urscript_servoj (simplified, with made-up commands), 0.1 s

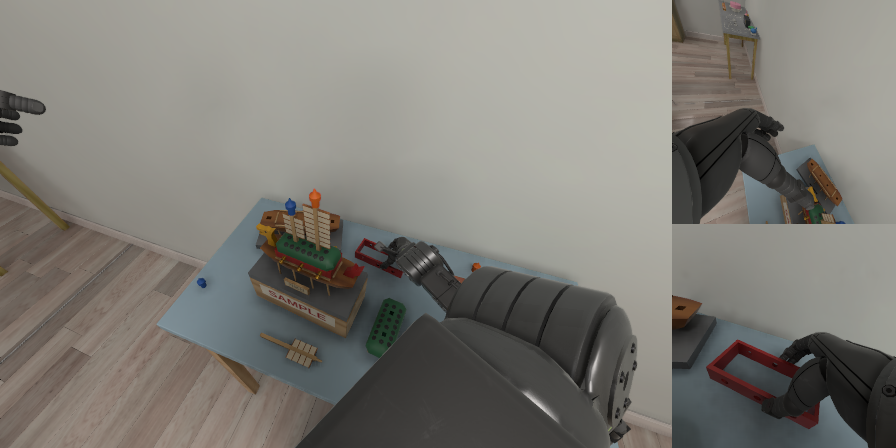R joints -32 22 24 121 3 -61 79, 348 -455 54, 40 13 -91, 31 -95 0, 53, tips 13 7 104, 20 72 105, 6 72 105, -9 36 47, -18 35 43. L joints 115 38 -82 105 -93 67 -58, 520 4 541, 10 -81 -58, -88 -35 33, 81, tips 13 10 103, 18 -89 104, 3 -90 105, -11 -90 102, -24 -88 86. Torso joints 798. Base. Head -42 47. Camera 112 -54 667, 51 -45 -73, -67 -75 0
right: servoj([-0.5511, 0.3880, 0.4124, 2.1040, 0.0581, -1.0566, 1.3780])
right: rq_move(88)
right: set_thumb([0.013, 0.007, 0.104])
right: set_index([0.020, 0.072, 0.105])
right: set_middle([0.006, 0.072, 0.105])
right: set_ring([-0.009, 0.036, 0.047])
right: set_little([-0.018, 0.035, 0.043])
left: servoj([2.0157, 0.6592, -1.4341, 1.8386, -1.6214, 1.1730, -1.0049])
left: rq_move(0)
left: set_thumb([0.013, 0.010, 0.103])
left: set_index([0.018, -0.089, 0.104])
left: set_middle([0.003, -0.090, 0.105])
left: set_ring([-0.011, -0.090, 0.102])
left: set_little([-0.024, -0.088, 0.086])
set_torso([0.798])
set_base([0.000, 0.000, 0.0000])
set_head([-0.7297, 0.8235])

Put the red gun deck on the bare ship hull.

right: servoj([-0.5469, 0.3923, 0.4115, 2.1058, 0.0628, -1.0568, 1.3777])
right: rq_move(134)
right: set_thumb([0.013, 0.018, 0.104])
right: set_index([0.019, 0.065, 0.105])
right: set_middle([0.006, 0.065, 0.104])
